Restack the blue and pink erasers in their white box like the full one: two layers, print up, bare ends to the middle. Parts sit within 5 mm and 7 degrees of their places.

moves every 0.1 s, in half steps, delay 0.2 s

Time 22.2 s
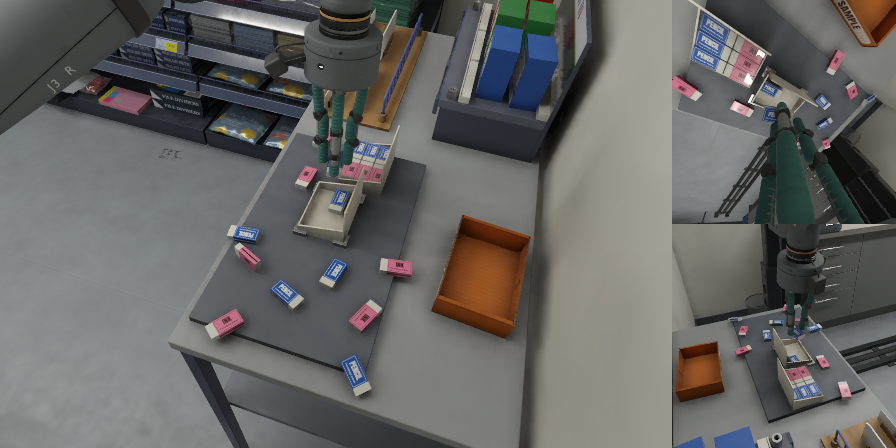C551 R504625383498599486578493438029e469536351

R499558501
R501528499
R500508500
hold
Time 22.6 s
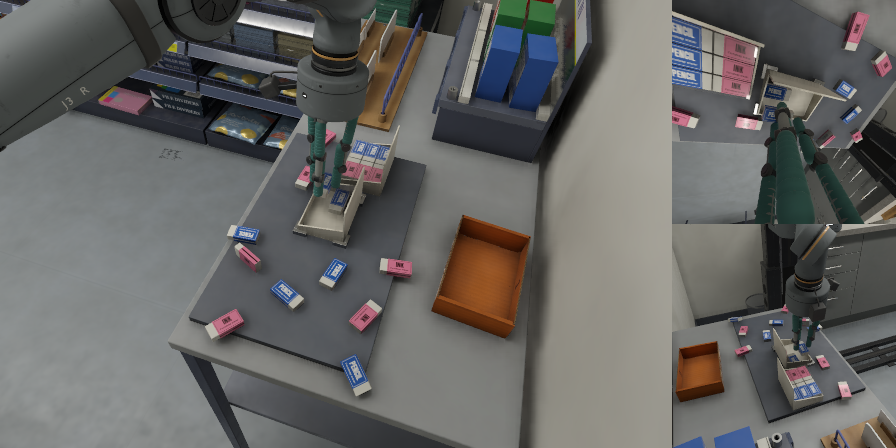C551 R501640385495599485566492425029e469546354

hold
hold
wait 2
R501504499
R501512499499500499500
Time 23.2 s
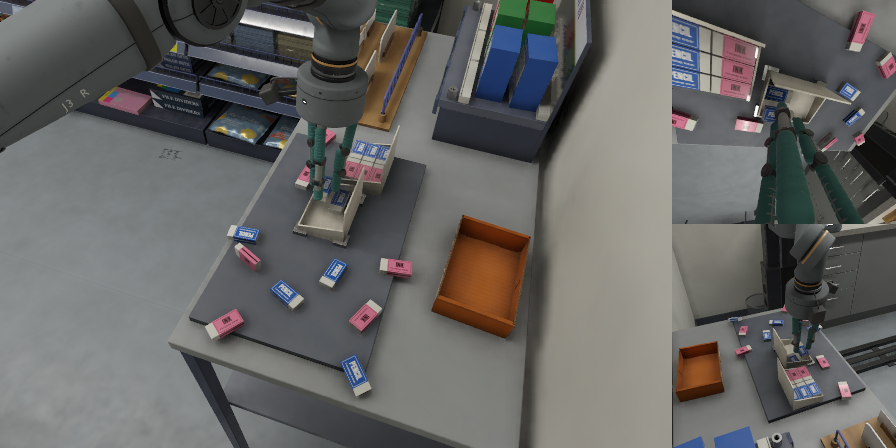C551 R501641385495599486566492425029e469546354

R501520501
R504526504
R514518498
R526508492500500497500
